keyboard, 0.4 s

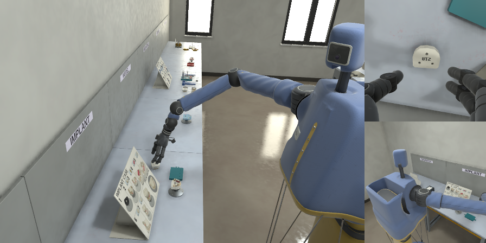R -141 1051 1580, -39 91 -9, 22 0 -98, 85, tips 0 -55 177, 15 53 178, -15 53 178. Base. Camera 1139, 2 45 89, 100 -4 0

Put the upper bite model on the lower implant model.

> d1 f13
